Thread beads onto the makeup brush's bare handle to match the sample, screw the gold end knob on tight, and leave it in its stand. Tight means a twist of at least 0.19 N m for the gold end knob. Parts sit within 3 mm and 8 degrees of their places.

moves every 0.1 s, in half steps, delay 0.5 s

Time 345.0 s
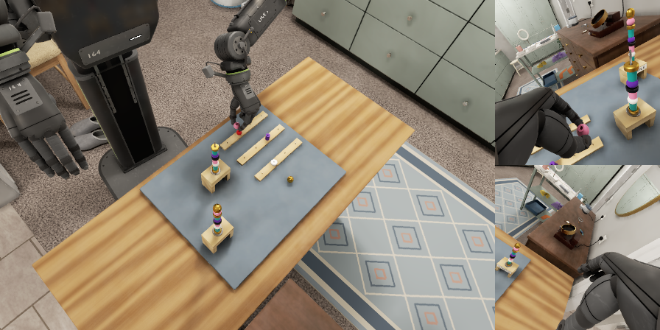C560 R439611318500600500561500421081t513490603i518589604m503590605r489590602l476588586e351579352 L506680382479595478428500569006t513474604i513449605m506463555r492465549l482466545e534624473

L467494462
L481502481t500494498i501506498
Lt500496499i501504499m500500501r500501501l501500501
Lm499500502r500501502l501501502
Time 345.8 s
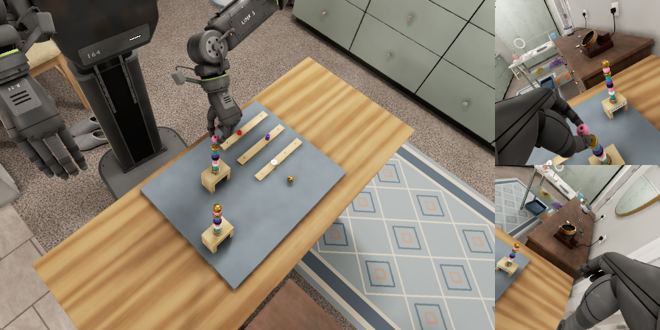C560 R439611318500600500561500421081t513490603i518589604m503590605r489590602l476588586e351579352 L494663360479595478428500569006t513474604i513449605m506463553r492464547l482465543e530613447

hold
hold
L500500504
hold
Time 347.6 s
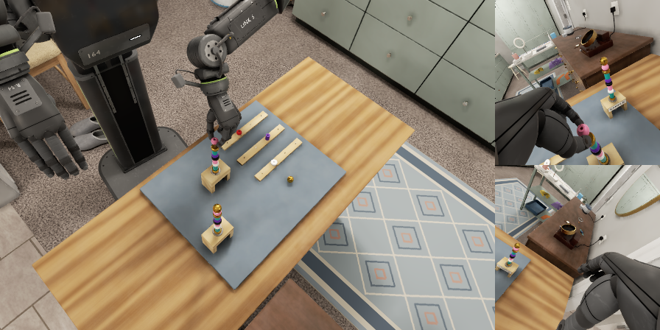C560 R439611318500600500561500421081t513490603i518589604m503590605r489590602l476588586e351579352 L493666360479595478428500569007t513475604i513449605m505463556r492465550l482466545e530614447

L498518502t501496499i500503499m500500501l500500501
L500512502t500499500i500501500l500500501
Lt500501500i500499500m500500499l500500499
Lt500502500i500499500m500500499l500500499
Lt500502500i500498500
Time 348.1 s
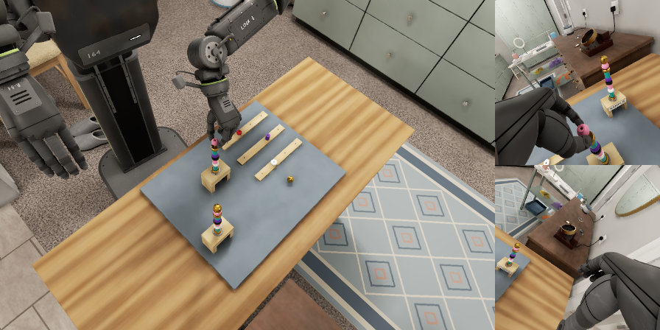C560 R439611318500600500561500421081t513490603i518589604m503590605r489590602l476588586e351579352 L493667360479595478428500569007t513475604i513449605m505463556r492465550l482466545e530615447

L498498502t500503500i500498500
Lt500503500i500495500m500500502r500500501l500500501
Lr500500502l500501503
hold
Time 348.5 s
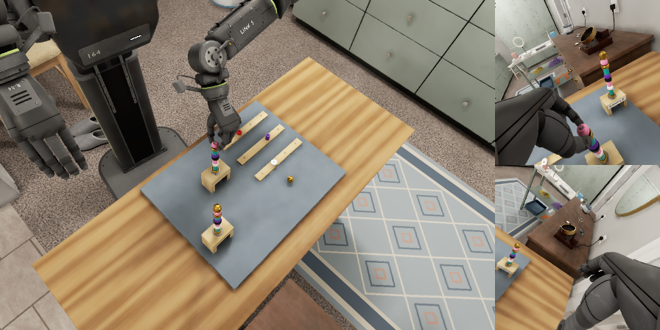C560 R439611318500600500561500421081t513490603i518589604m503590605r489590602l476588586e351579352 L494670360479595478428500569008t513476604i513448606m505463557r492465550l482466546e530616447

Li499499500m500500502l500501503
Lr499500502
Lm500500502
Lm500500502l500500501
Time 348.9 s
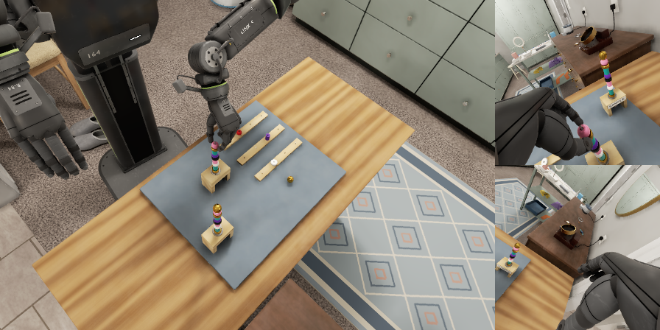C560 R439611318500600500561500421081t513490603i518589604m503590605r489590602l476588586e351579352 L493670360479595478428500569012t513479604i513445606m505463556r492465550l482466545e530616447

hold
Lm500500502r500501501
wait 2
Rm500499500 Lm500500501r500501501
Ri498500500m500487500r500493501l500499501
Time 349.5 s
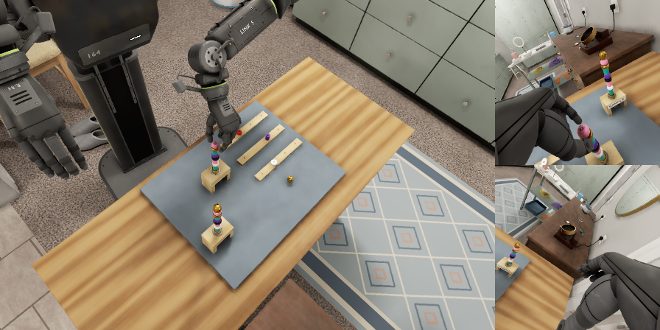C560 R439611318500600500561500421081t513490603i518589604m503590605r489590602l476588586e351579352 L493670360479595478428500569015t513480604i513442606m505463560r491465554l482468549e530616447

Ri497500500m500460488r500468497l501483506
Ri496500500m501454471r501447475l505456499
Ri497500500m502465461r502455458l506448476
Rm502485469r501478462l504465460
Rl501489469
Rl500501486
Rr500500498l500500495
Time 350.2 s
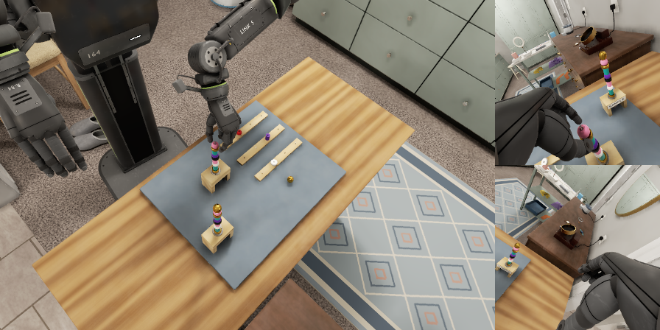C560 R439611318500600500561500421078t513490603i516589604m503572604r489578603l477583588e351579352 L493670360479595478428500569015t513480604i513442606m505463562r491466555l482468550e530616447

R498498502r500500498l501500497
R492496499
R479492491498502498500r500500498e484500507
R461490481496504494500e471500514
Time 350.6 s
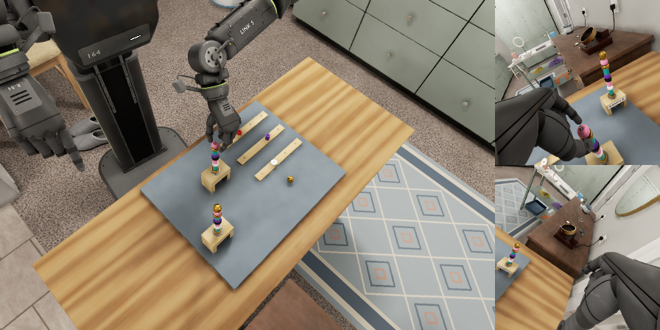C560 R439611318500600500561500421061t513489603i513589604m505537564r491534561l482532555e351579352 L493670360479595478428500569015t513480604i513442606m505463562r491466555l482468550e530616447

R442486472495506492500r500500498e455502521
R426484465495508490500e442510526
R411484462495508488500e432516530
R399488458495508484500e420526535
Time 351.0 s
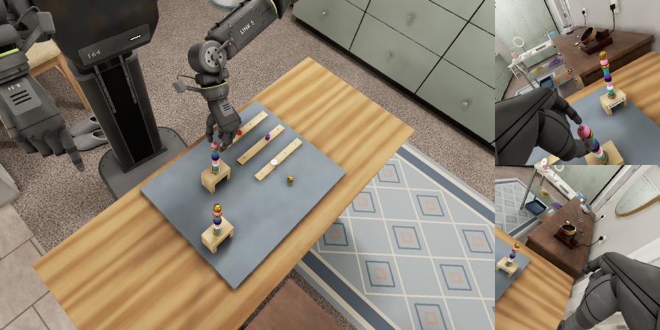C560 R439611318500600500561500421061t513489603i513589604m505537562r491534558l482533551e350579352 L493670360479595478428500569015t513480604i513442606m505463562r491466555l482468550e530616447

R391496459497506480500e414538536
R389506463496504476500e410552536
R396518467498502474500e412566532
R408530474498496470500e419580525
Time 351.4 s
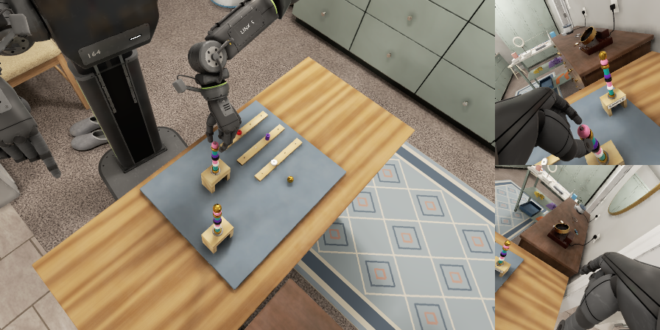C560 R431609314504600498559496419061t513489603i513589604m505537562r491534556l482533550e343580355 L493670360479595478428500569015t513480604i513442606m505463562r491466555l482468550e530616447

R429542481500490468500e429592517
R457554489502484466500e440604506
R488570497504480464500
R524592504512476465500e480616469
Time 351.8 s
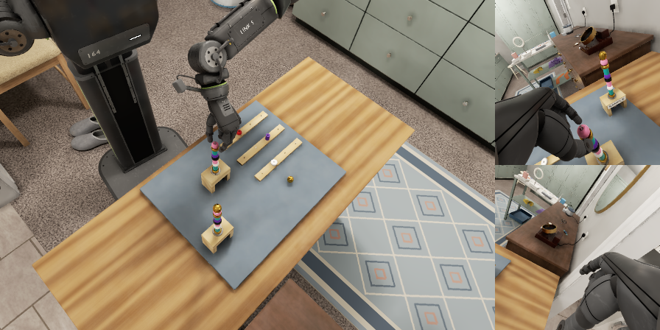C560 R413608306515599496555488417061t513489603i513589604m505537562r491534556l482533550e328586361 L493670360479595478428500569015t513480604i513442606m505463562r491466555l482468550e530616447

R563618512524474470500e504622446
R598636528533470478500e531614426
R627638546537466486500e555608418
R643628567534462492500e571588417 Le498498498
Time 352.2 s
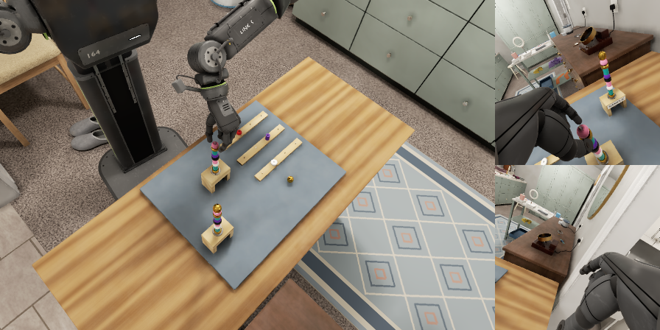C560 R401614302534594497555478420061t513489603i513589604m505537562r491534556l482533550e315601365 L493670360479595478428500569015t513480604i513442606m505463562r491466555l482468550e530616447

R646612587530458498500e583570418
R641596601522456503500e591546424
R629582610516458507500e594530432
R611572609509460511500e592510440
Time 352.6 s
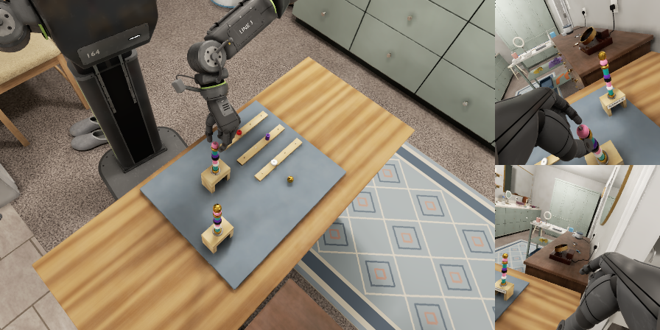C560 R406629303549587510560474425061t513489603i513589604m505537562r491534556l482533550e314621357 L493670360479595478428500569015t513480604i513442606m505463562r491466555l482468550e530616447

R593562602505464514500e589498448
R572552590501468514500e577490459
R553544577499472514500e568486468
R538536562499478512500e553488477
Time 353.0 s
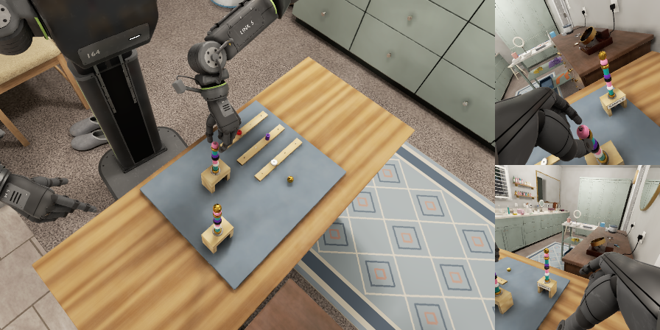C560 R433652316546579540578486438061t513489603i513589604m505537562r491534556l482533550e327634344 L493670359479595478428500569015t513480604i513442606m505463562r491466555l482468550e530616447

R525528546499484510500e541490483
R514518531498490506500e531488488
R507508518e516492493 Le500506498
hold
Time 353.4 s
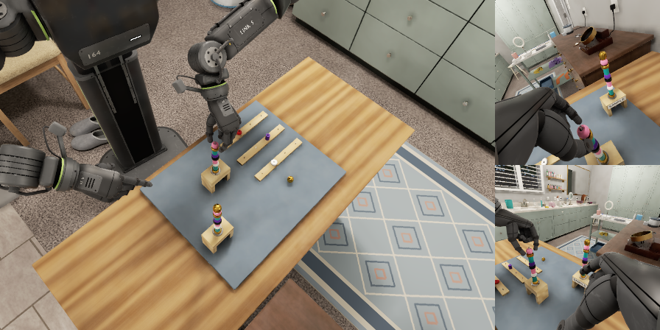C560 R450664334530580552590494457061t513489603i513589604m505537562r491534556l482533550e341635335 L493670360479595478428500569015t513480604i513442606m505463562r491466555l482468550e530616447

hold
R498500502
hold
hold
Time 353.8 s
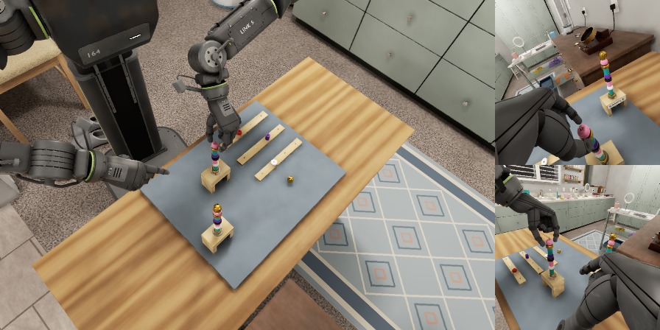C560 R454669342520581555594499466061t513489603i513589604m505537562r491534556l482533550e349633332 L493670360479595478428500569015t513480604i513442606m505463562r491466555l482468550e530616447

hold
hold
R498498504
hold
hold
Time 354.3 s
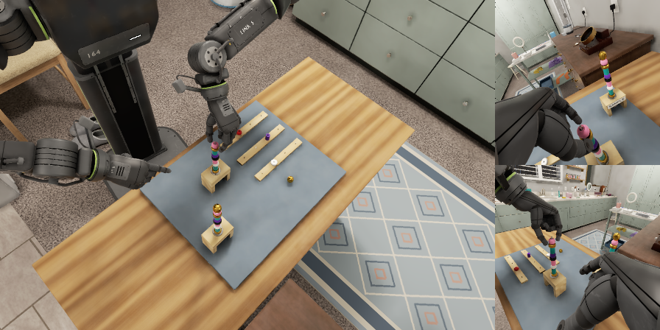C560 R455670343519582555595500468061t513489603i513589604m505537562r491534556l482533550e350632331 L493670360479595478428500569015t513480604i513442606m505463562r491466555l482468550e530616447

hold
R516508507500498500500t500504501i500497501 L513496517e505494522
R537520510502496500500t500509501i500491501 L530496532t500501500i500498500e511496543
R567538516504492500500t500511501i500489501 L557508540502500498500e516506561
R589550518506490500500t500513500i500488500 L579526539506500496500e516516561
R608560521506488500500t500512500i500488500 L592554524509500491500e511522539
R614564523506488498500t500512500i500487500 L597574508513500487500
R614566523506488498500t500513500i500487500 L596590494515500485500
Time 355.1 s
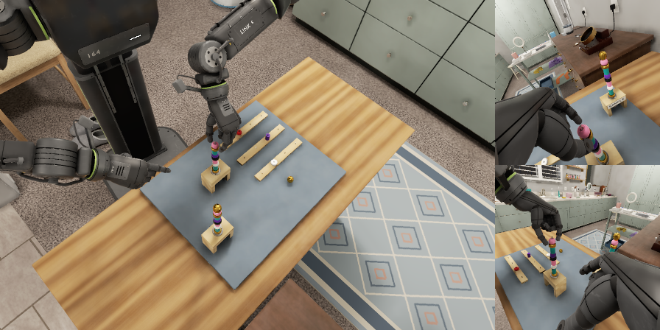C560 R455670344519582555595500468060t513490603i513588604m505537562r491534556l482533550e350632331 L494670360479595478428500569015t513480604i513442606m505463562r491466555l482468550e530616447

R608564521506490498500t500506500i500495500 L596592490515500485500
R589554518506492498500t501520496i501482496m500500498r500500498l500500498 L595594488515500483500
R567540516504494498500t500499500i500497500m499500500r500500499l500500499 L596594490515500483500
R539522512t500499500l500500501 L594592490515500483500e493532458
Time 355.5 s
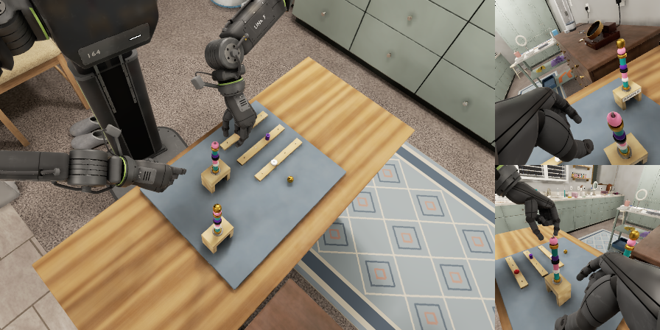C560 R468678346515580558596501473037t513505604i513573605m505537562r491534556l482533550e364637328 L505673366481596480428500569016t513480604i513440606m505463562r491466555l482468550e533618457

Rt499495502i499506502m500500501l500500501 L589588488515500485500
L575574489511500487500
R498498500t500501500 L556556492509500489500
L532532496
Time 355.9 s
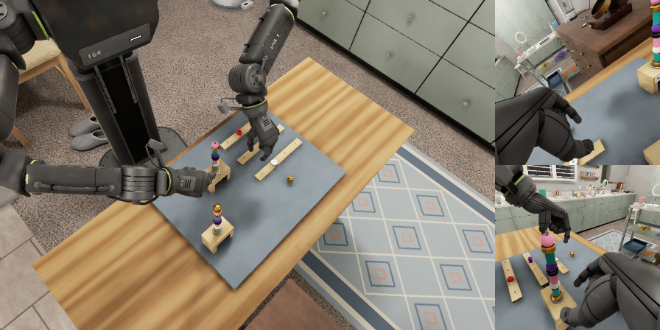C560 R487689350511577562598501480017t513519604i513559605m505537562r491534556l482533550e384646329 L522689365488599489428499569016t513481604i513440606m505463562r491466555l482468550e533624456

hold
hold
hold
hold
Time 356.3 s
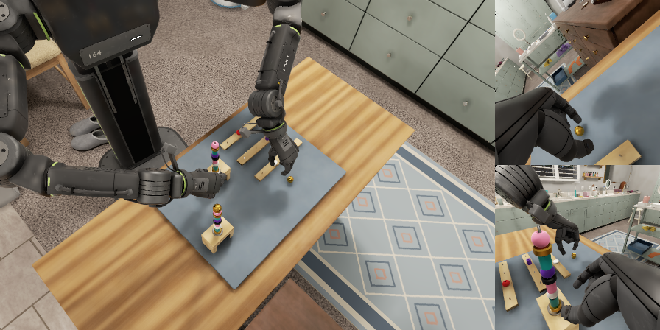C560 R492692351511577563598501482017t513518605i513560606m505537562r491534555l482533550e390649331 L538704363497600498428499569016t513481604i513440606m505463562r491466555l482468550e532629450

hold
hold
R498498500 L496498500
hold
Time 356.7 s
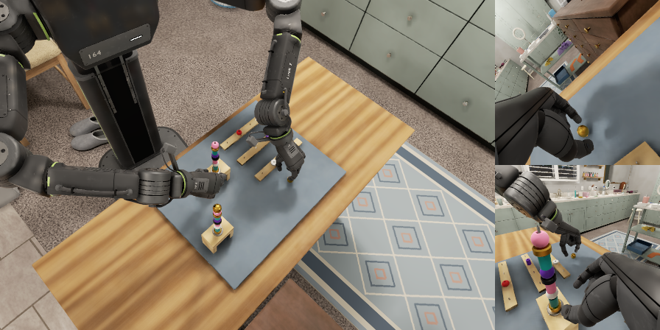C560 R492692351511577563598501482016t513519604i513560606m505537562r491534555l482533550e390649331 L543708362499600500428500569016t513481604i513440606m505463562r491466555l482468550e532631448

hold
L498498500
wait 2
R499512514 L514506499
R500526526t500501500i500498500e508506503 L530514498
R500538536i500499500 L536524498
R502540538 L530528500
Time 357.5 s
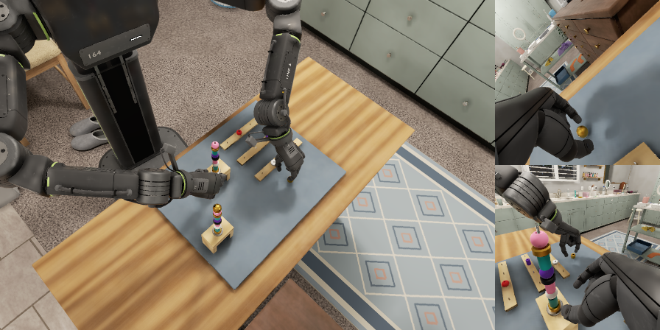C560 R492692351511577563598501482016t513519604i513560606m505537562r491534555l482533550e390649331 L542708362500600500428500569016t513481604i513440606m505463562r491466555l482468550e532631447

R502536532 L516532501
R502528526 L506530502
R499516516 L500520500
hold
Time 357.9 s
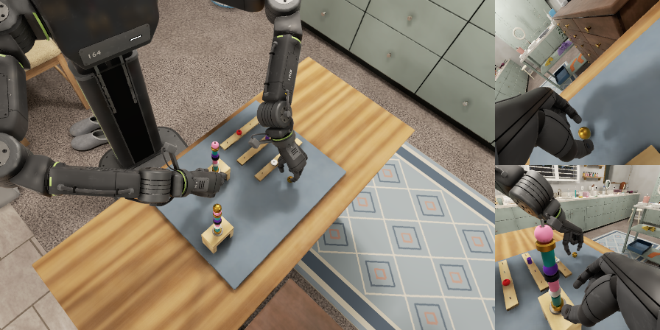C560 R492694353511577563598501482016t513520604i513559606m505537562r491534555l482533550e390649331 L545710362499600500428500570016t513481604i513440606m505463562r491466555l482468550e532632447

hold
Rt500502500i500496500 Lt500497500i500504500
Rt500504500i500494500 L498498502t500495500i500506500
R498500500t500504500i500494500 Li500506500
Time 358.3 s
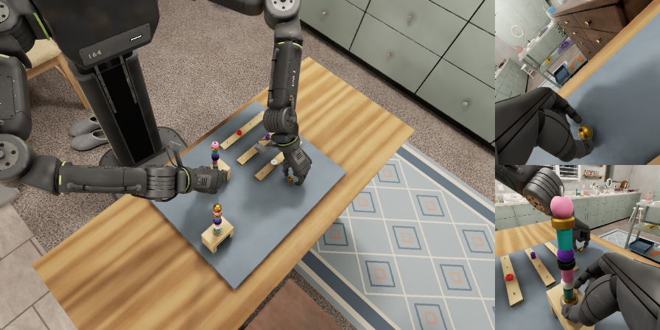C560 R493700357511577563598501482015t513520604i513559606m505537562r491534555l482533550e391651332 L549715362499600500428500570016t513481604i513440606m505463562r491466555l482468550e531635446

Rt500504500i501493500 Lt500496500i500507500
Rt500501500i501496499 Lt500496500i501507500
Rt500504499i501493498m500500499r500500499l500500499 Lt499500500i500503499
Rt500505498m500500497r500500498l501500498 Lt500495499i501506498m500500499r500500499
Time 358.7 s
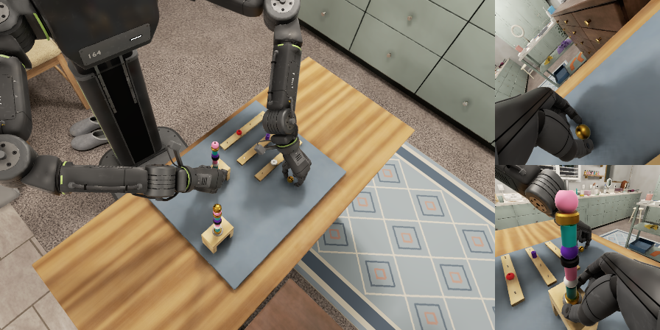C560 R493701358511577563598501482013t513521604i513557606m505537562r491534555l482533550e392652332 L549716361500600500428500569014t513479604i513442606m505463562r491466555l482468550e531636445

Rt500506498i500494498r500500497 Lt501490497i501509496m500500497r500500497l501499498
Ri500493498m500500497l501500498 Li501508497
R498504502t500507498i501492497m500500497r500500498l500500498 Lt501489497i501509497m500500497l501499498
R498510502r500500498 Lm500500497r500500498l501500498
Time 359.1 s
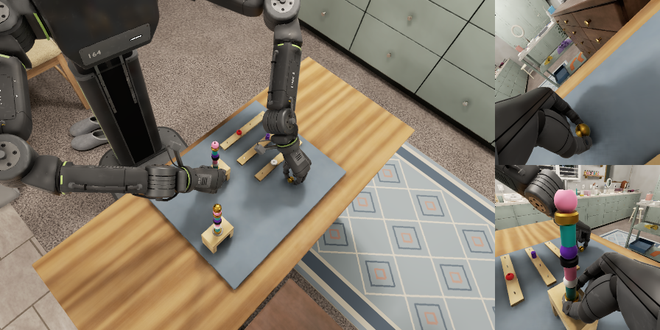C560 R493701358511577563598501482009t513523605i513553606m505537562r491534555l482533550e392652332 L549716362500600500428500569008t513476605i513448606m505463562r491466555l482468550e531636445

R496514502t500508498i501491497m500500497r500500498l500500498 Lt501491498r500500498
R496516502i501492498r500500498 Lm500500497r500500498l500500498
R496518504
R496520504m500500498r500501498l501501498 Lt501490497m500500498r500500498l500500498
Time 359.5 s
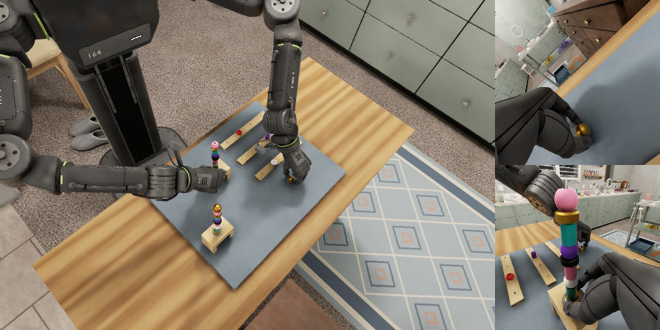C560 R493701358511577563598501482007t513524604i513552605m505537559r491533553l482533548e392652332 L549716362500600500428500569007t513475604i513449605m505463560r491466553l482467548e531636445

Lm500500498r500499498
hold
Ri500492498m500501498r500501499l500501499
Lm500499498r500499498l500499499
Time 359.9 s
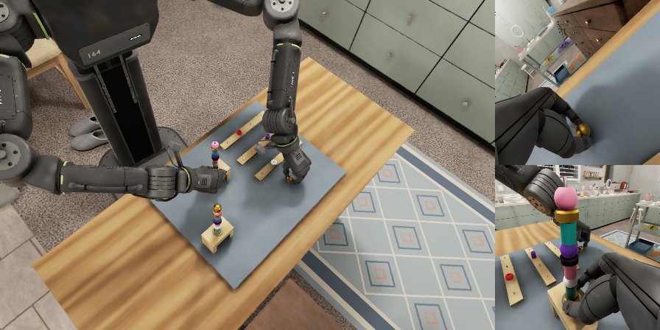C560 R493701358512577563598500481007t514524604i514551605m505537556r492533550l482533546e392653332 L548716362500600500428500569007t513476604i513449605m505463557r491466551l482467546e531636445

hold
hold
Rr500501499
hold
L502500500
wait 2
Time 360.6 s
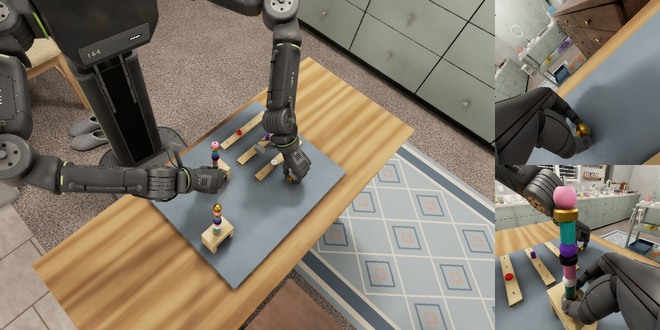C560 R493701358512576563598500481008t515524604i514551605m505538552r492535548l482535543e392653333 L548716362500600500428500569008t513475604i513449605m505462552r492465547l482466543e531636445

hold
L500482500
L500462500500496500500e502474504
L500428500500486500500e504460504
L500404500500474500500e502450502
L498380500500464500500e500440500
L498366500500456500500
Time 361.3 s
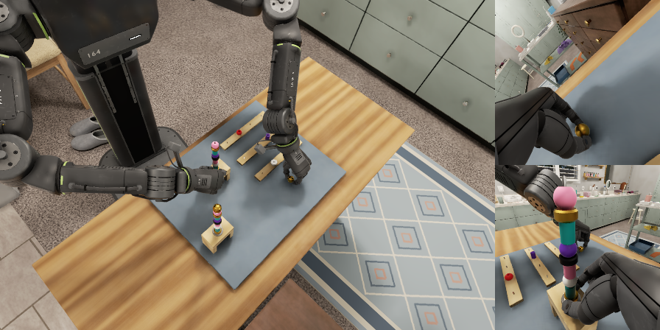C560 R493701358512576563598500481008t515524604i514551605m505538552r492536547l482535543e392653333 L549716362500600500428500569008t513475604i513449605m505462552r492465547l482466543e531636445

L498358500502454500500
L496356500502452500500e487432485
L484360499502454500500e476414475
L464368500502454500500e464396466
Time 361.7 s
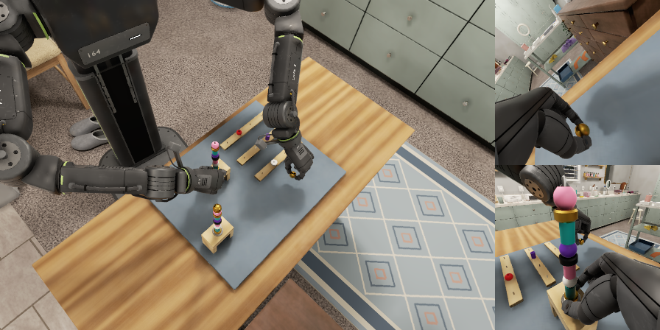C560 R493701358512576563598500481008t515524604i514551605m505538552r492536547l482535543e392653333 L549706362500600499424500565008t513475604i513449605m505462552r492465547l482466543e531631446

L430394501502454500500e449386457
L396426503502452500500e434388446
L372460504502452500500e422398435
L362482507502452500500e411410428
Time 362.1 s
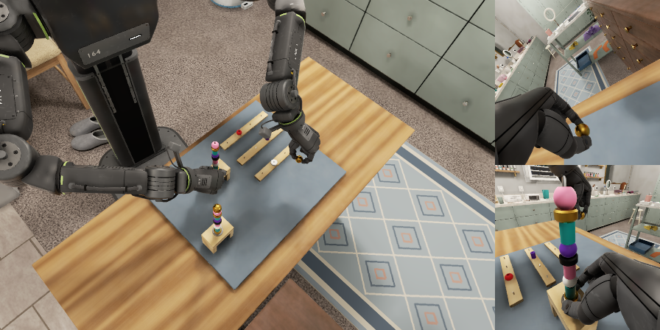C560 R493701358512576563598500481008t515524604i514551605m505538552r492536547l482535543e392653333 L549684362500600499410500543008t513475604i513449605m505462552r492465547l482466543e531620446

L358494507502452500500e399420422
L358500507502452500500e387430421
L358500507502452502500e377438424
L362500505502454502500e373450432
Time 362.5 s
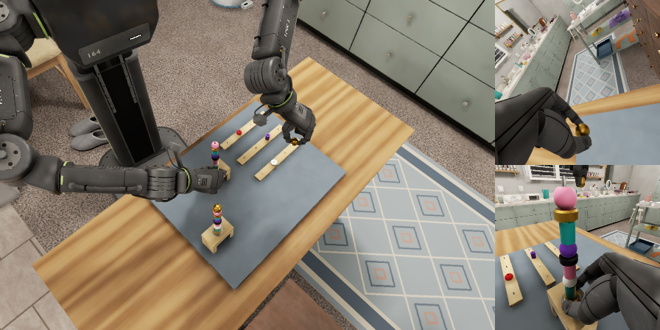C560 R493701358512576563598500481008t515524604i514551605m505538552r492536547l482535543e392653333 L539665362500600499402500518008t513475604i513449605m505462552r492465547l482466543e524602440

L382500506500460502500t502490498i501509498r500499499l500499500e388464447
L410502504500470500500e413480462
L446502504500482500500e448490477
Le475498488
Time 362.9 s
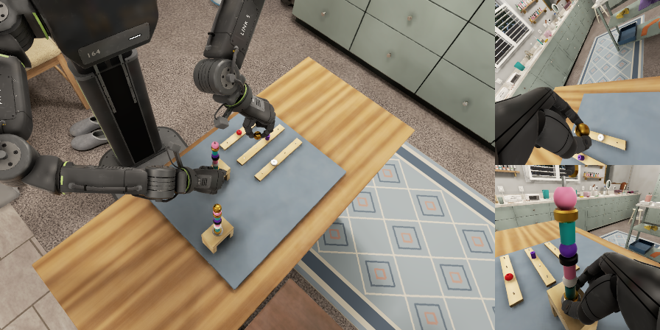C560 R493701358512576563598500481008t515524604i514551605m505538552r492536547l482535543e392653333 L518663363500600499400500494008t513475604i513449605m505462552r492465547l482466543e508587428

hold
L500500500500498502500
hold
hold
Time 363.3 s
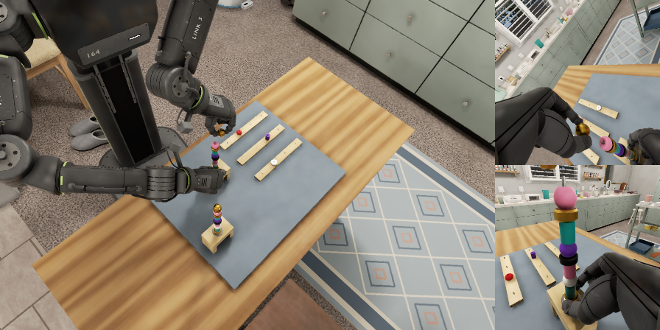C560 R493701358513576563598499481007t515524604i514551605m505538552r492536547l482535543e392653333 L495662364501600499406500467007t513475604i513448606m505462552r492464547l481465543e489580419

hold
L505502488
L509506477
L510510475
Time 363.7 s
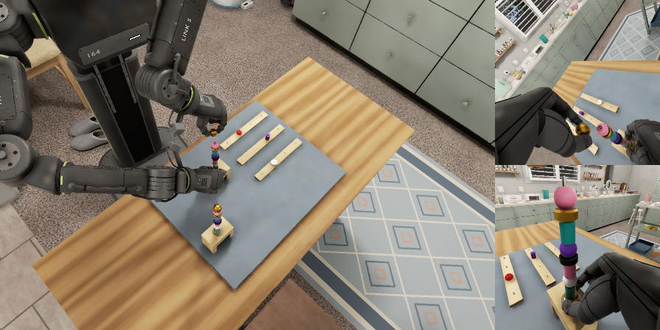C560 R493701358513576563598499481008t515524604i514551605m505538552r492536547l482535543e392653333 L492663364501600500407501464007t514475605i513448606m505462552r492464547l481465543e486580418

L507512484
L504512494
L502510500
L502508502
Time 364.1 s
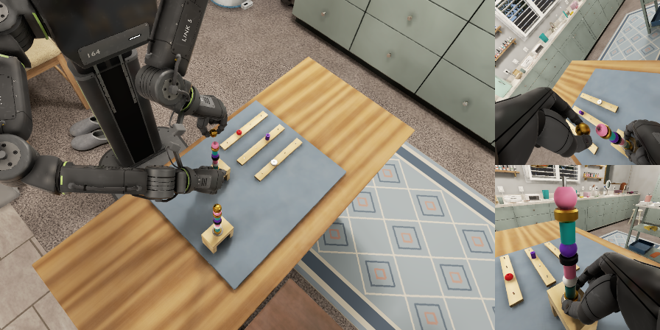C560 R493701358513576563598499481007t515524604i514551605m505538552r492536547l482535543e392653333 L492663363500600500407500463007t514475605i513448606m505462552r492464547l481465543e486580417

Lt500491497i502510497
hold
hold
hold
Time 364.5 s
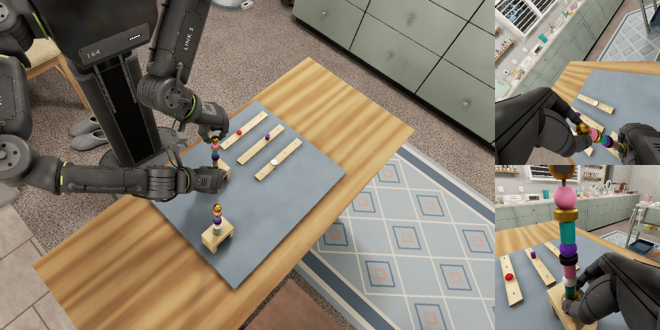C560 R493701358513576563598499481008t515524604i514551605m505538552r492536547l482535543e392653333 L493665360500600500407500463007t514475605i513448606m505462552r492464547l481465543e486583415

L500494506
L499486512
L493486522
L490488533
L490494527t499492498i500506498m500500501
Lt500498500i500503499r500500501
Lt500499500i500502499
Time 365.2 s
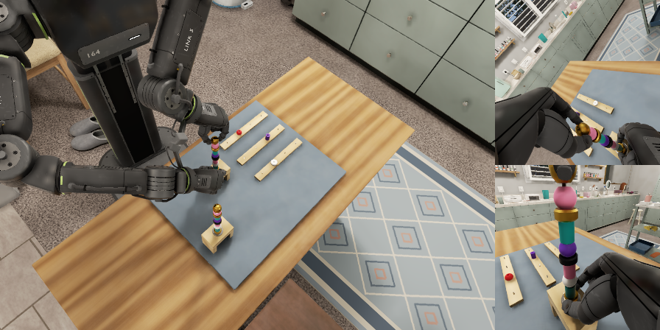C560 R493701358513576563598499481008t515524604i514551605m505538552r492536547l482535543e392653333 L493665360500600500407500463008t514475604i513448606m505462552r492464547l481465543e486583415

Lt499505502i499496502m500502510r500502509l501502507
L502502502t499500502i499499502
Li500500502
Lt500496500i501504500
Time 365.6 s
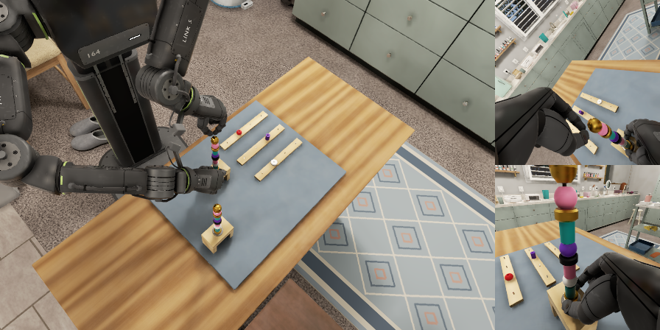C560 R493701358513576563598499481008t515524604i514551605m505538552r492536547l482535543e392653333 L491663364500600499407500463000t514468602i514456604m505462552r492464547l481465543e486580418

R500500502500500500500 Lt500495500
Lt500498499i500503499
L500498500t501494498i501508497m500500498r500500499l500500499
Lt501491497i502511496m500500497r500500497l500500498
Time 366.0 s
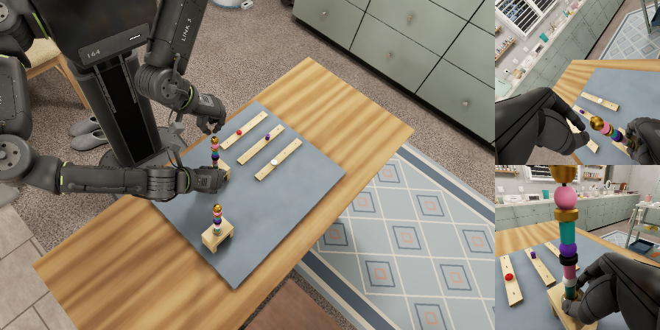C560 R493701358513576563598499481008t515524604i514551605m505538552r492536547l482535543e392653333 L491663365500600500407500463000t513470604i514454605m506464560r492466554l482467548e486580418

L498498502
Lt500496499i500505499m500500497r500500498l501500498
Lm500500497r500500498l500500498
R500502500 Li500503499m500500498
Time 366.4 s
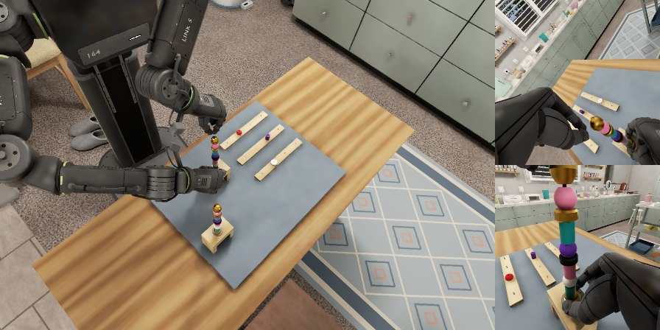C560 R493701358513576563598499481008t515524604i514551605m505538552r492536547l482535543e392653333 L491663365500600500407500463000t512467605i514457606m505464563r492466556l482467550e486580418

Lt501501499i500496500m500500501r500500499l500500501
Lt501510500i499486501m500500503r500500502
Lt500514500i498482501m500500504r500500502l500500502
Li499485499
Lt500506500i499492499r500500502l500500501
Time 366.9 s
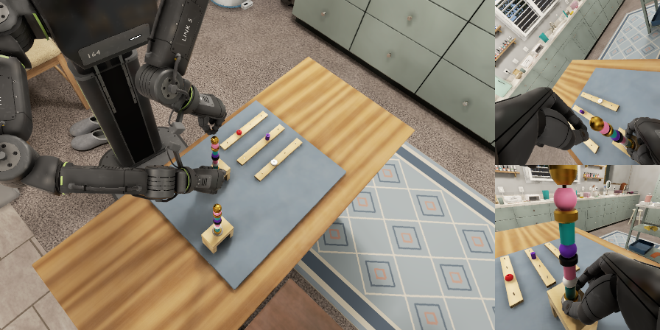C560 R493701358513576563598499481008t514524604i514551605m505538552r492536547l482535543e392653333 L491663365500600500407500463000t512467605i514459605m505464558r492466552l482467547e486580418

Ll500500501
Lr500500502
R500504502 L500500498
R500506502 L503502490l501500501
